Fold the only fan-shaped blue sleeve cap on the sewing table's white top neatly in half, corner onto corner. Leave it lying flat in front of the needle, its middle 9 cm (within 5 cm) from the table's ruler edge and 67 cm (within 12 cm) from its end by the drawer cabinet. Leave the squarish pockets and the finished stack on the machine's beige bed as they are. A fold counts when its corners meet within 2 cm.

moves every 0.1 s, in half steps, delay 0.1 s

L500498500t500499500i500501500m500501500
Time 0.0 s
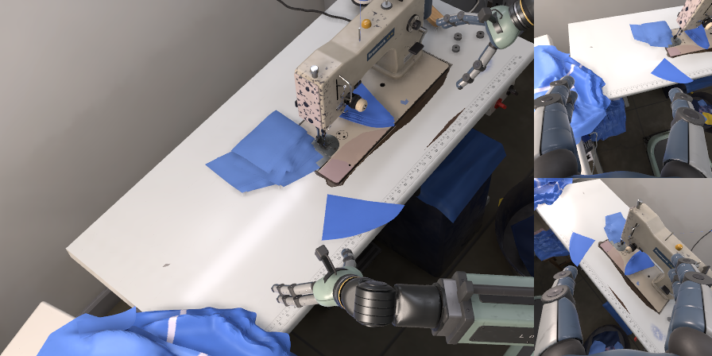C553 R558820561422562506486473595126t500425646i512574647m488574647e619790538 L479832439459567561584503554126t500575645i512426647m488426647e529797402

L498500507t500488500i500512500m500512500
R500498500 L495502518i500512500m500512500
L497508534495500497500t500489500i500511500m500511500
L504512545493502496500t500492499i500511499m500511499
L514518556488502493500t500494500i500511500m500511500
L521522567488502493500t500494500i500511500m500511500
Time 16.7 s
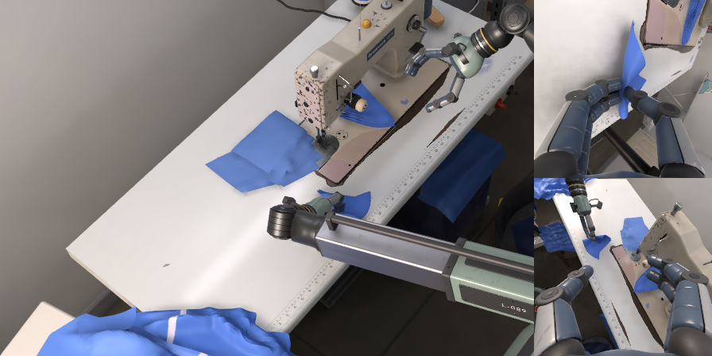C553 R540838553423563489464471588072t500450646i512539647m488539647e604802540 L492897515547570553546429553000t500508644i512491646m488492645e485848470

R450556477502480499500t500509500i500495500m500495500
R450558479504480499500t500509500
R452560478504480499500t500502500i500497500m500497500
R453560480503480497500t500513498i500488498m500488498
R455562480501478498500t500504499i500497499m500497499
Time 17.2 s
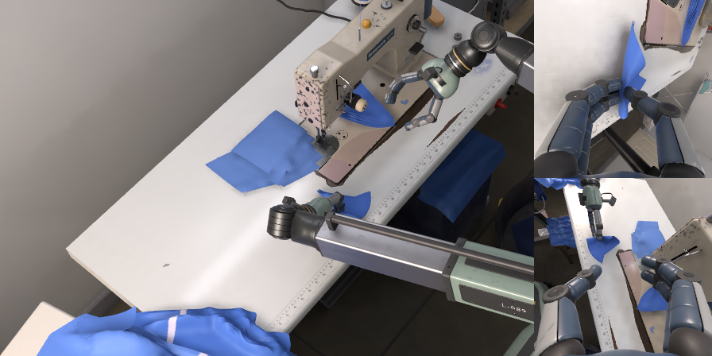C553 R529852548426564479450469581055t500461646i512533647m488533647e593812542 L492897515547570553546429553000t500508644i512491646m488492645e485848470

R457562481502478499500t500516497i500490498m500490498
R457564481502478499500t500499501i500506501m500506501
R460566482502480499500
R462568484502480499500
R465568485502480499500
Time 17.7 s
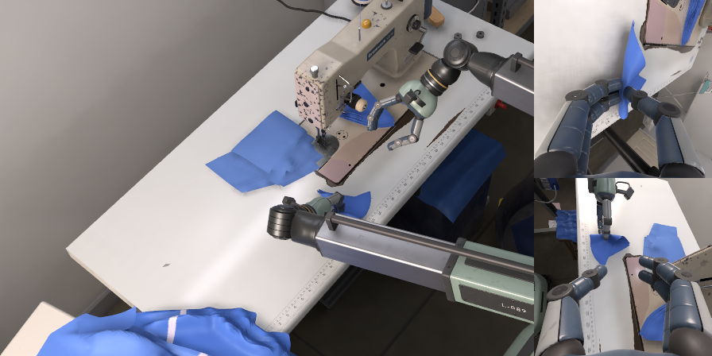C553 R520866544431565468437469571046t500468645i512531647m488531647e581823546 L492897515547570553546429553000t500508644i512491646m488492645e485848470

R467564487502482499500
R471560487502482499500
R476554488504482499500
R481550491504482499500
R484542494502484499500
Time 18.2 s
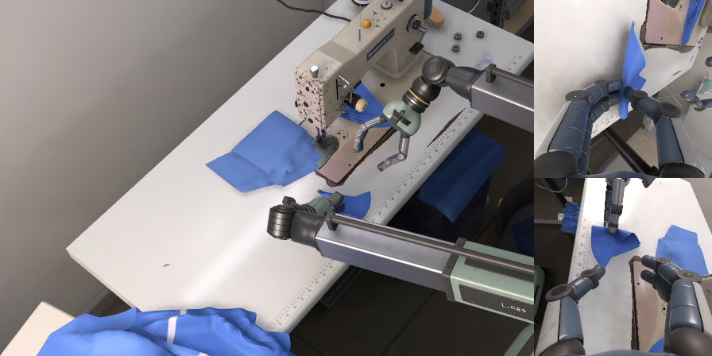C553 R513880540437566459428468561049t500466646i512533647m488533647e571835549 L492897515547570553546429553000t500508644i512491646m488492645e485848470

R486536496502486499500
R488530495502488499500
R493524496502488499500
R496514499
hold
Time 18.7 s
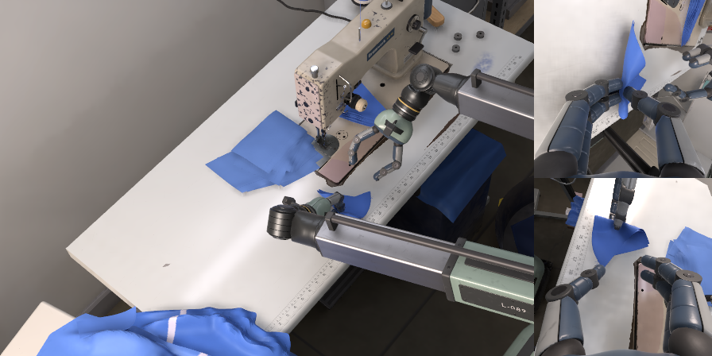C553 R510888539441567454421467553049t500466646i512533647m488533647e565842551 L492897515547570553546429553000t500508644i512491646m488492645e485848470

R500500500
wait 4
R502496499
hold
hold
hold
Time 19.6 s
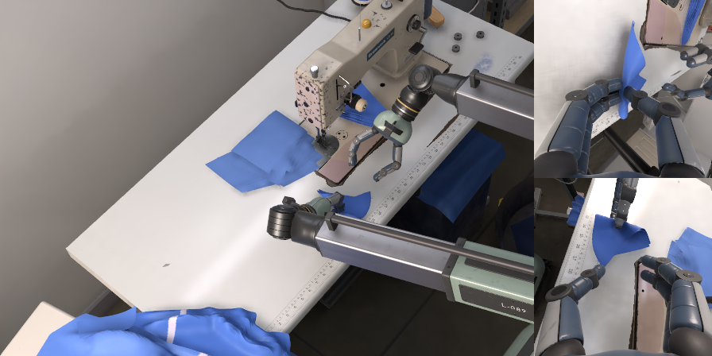C553 R510888539442567454421467552049t500466646i512533647m488533647e565842551 L492897515547570553546429553000t500508644i512491646m488492645e485848470

R489508491
R481518483
R475528478499500498500
R478532481
R487528489
R494524493
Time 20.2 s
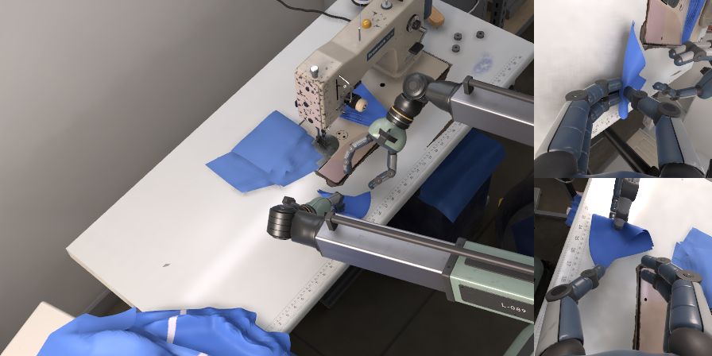C553 R506892536442567453421468552049t500466646i512533647m488533647e561846549 L492897515547570553546429553000t500508644i512491646m488492645e485848470

R499514498
R499506498
hold
hold
hold
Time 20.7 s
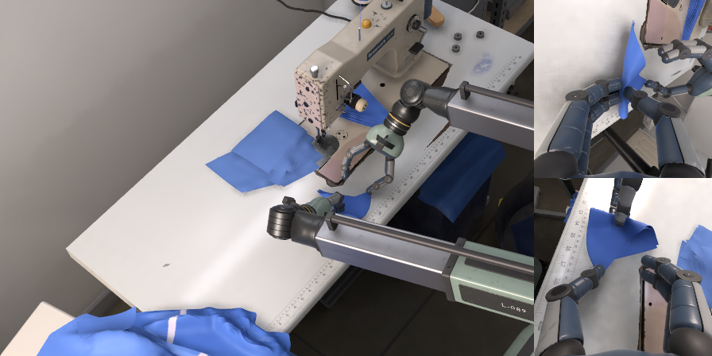C553 R506896535442567453421468552049t500466646i512533647m488533647e560849549 L492897515547570553546429553000t500508644i512491646m488492645e485848470

R502500499
R502502499
R500504500
R500504500
hold
R501504498
R503502495t500499500
R502502493t500498500
